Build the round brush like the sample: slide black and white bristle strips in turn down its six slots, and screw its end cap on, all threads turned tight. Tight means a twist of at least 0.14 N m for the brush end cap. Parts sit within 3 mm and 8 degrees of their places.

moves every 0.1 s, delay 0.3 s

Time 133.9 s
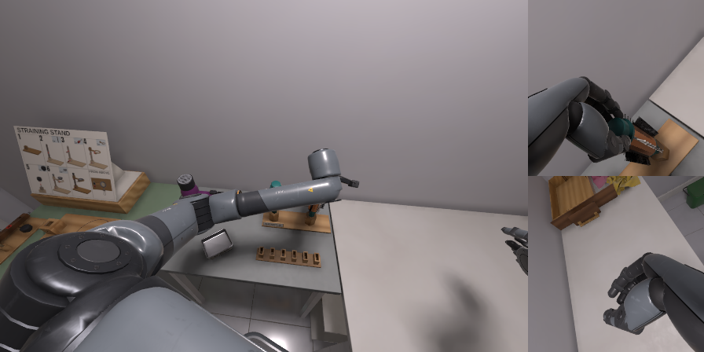C544 R646606301508554584568559455017t517530624i525564624m506563624r487540566e600606197 L551629364499600501459501409026t519474623i525433624m506430624r487458557e455600317

L498500501t494482495i500506499m500512496
hold
hold
hold
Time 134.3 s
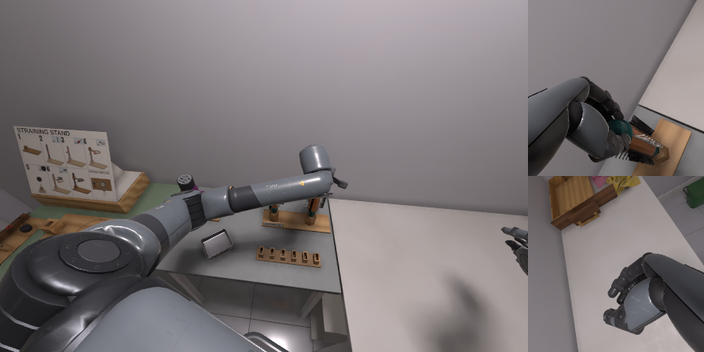C544 R646606301508554584568559456017t517530624i525564624m506563624r487540566e600606197 L552629364499600501445500416024t519473623i525436623m506430624r486457557e452599318

Lt499490497i500502499m500508497
Lt500499500i500501500m500501500
Lt500501500i500499500m500499500
Lt499502500i500499500m500499500
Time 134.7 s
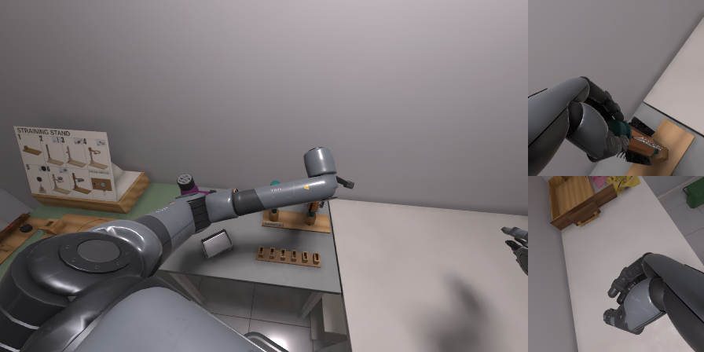C544 R646606301508554584568559456017t517530624i525564624m506563624r487540566e599606197 L552629364499600501451501413024t516473623i525437624m506429625r486457557e453600318

Lt499502500i500498500m500498500
Lt499502500i500497500m500498500
Lt500508500i501489500m500493499r500501503
Lt500509500i501488500m500495500r500502506
Li501490500m500498500r500503507
Lt500502500i500497500r500501506
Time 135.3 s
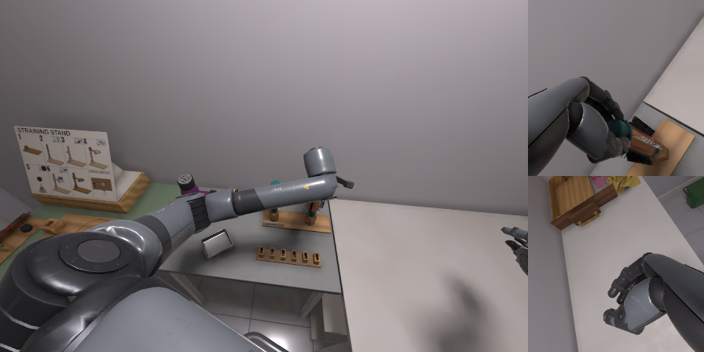C544 R646606301508554584568559456017t517530624i525564624m506563624r487540566e600606197 L551629364499600501451501413030t516476623i525433624m506426625r486457557e453600318

L500493499t500504501i500497501m500498500r500500504
R500500499 L498479499t500509501i501492501m500491500
L490466498503503497500t500514500i501487500m500486500
L478457494508507494500t501514500i501486500m500486500r500500501
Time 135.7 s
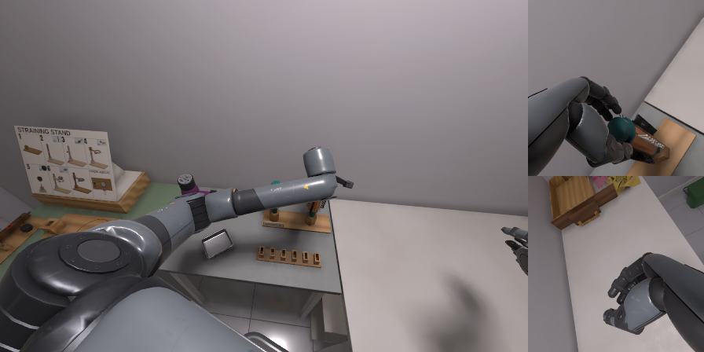C544 R646606301508554584568559455017t517530624i525564624m506563624r487540566e600606197 L551629364499600501451500413046t516484623i526422624m506422625r487460564e453600317

R499499500 L463456492511510491500e448496496
L452461490513512489500
L446470489513512489500
L445477488512512490500
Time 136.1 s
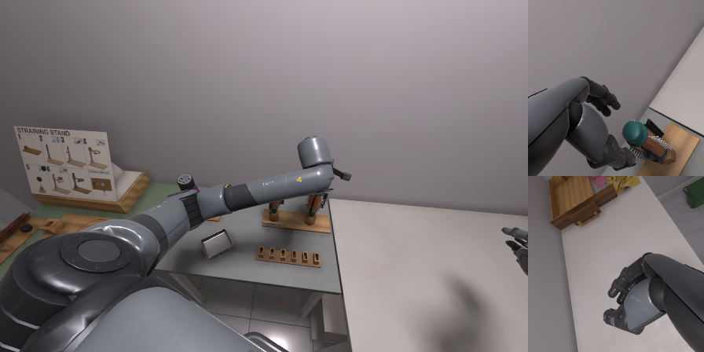C544 R646606301508554584568559456017t517530624i525564624m506563624r487540566e599606197 L545614363506599509445510417075t517499624i528407625m506408625r487459566e441598318

R500500500 L451483489511511491500
L461489491509508493500
L474494494505505496500
hold
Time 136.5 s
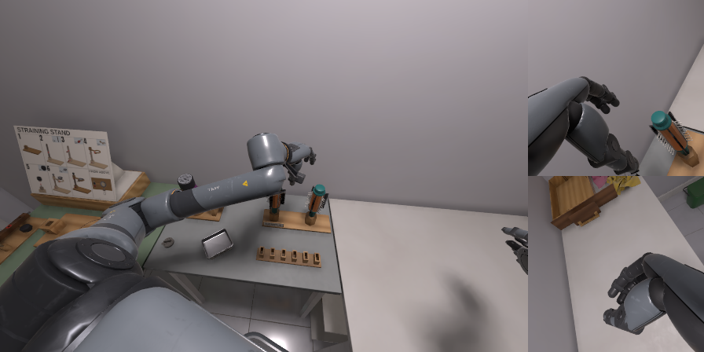C544 R646605301508554584568559456017t517530624i525564624m506563624r487540566e600606197 L526603360522595523436532430080t517502624i528405625m506405625r487459567e418596309

L498500501
L501501501500500500500
hold
hold
